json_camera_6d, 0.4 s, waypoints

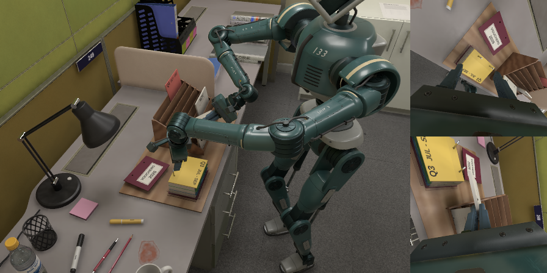R -1 -59 1348, -79 51 33, -61 -70 -38, 5. L -103 71 1146, -15 50 85, -22 -86 46, 70. Base. Camera 1047, -2 -74 -67
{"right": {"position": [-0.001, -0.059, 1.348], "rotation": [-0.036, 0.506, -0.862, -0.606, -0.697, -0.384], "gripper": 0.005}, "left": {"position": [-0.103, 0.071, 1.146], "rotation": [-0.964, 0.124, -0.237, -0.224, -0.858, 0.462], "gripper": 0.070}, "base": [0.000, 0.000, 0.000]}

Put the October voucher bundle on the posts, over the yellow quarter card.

{"right": {"position": [-0.023, 0.065, 1.278], "rotation": [0.039, 0.630, -0.775, -0.177, -0.759, -0.626], "gripper": 0.000}, "left": {"position": [-0.103, 0.072, 1.146], "rotation": [-0.964, 0.124, -0.237, -0.224, -0.859, 0.461], "gripper": 0.070}, "base": [0.000, 0.000, 0.000]}
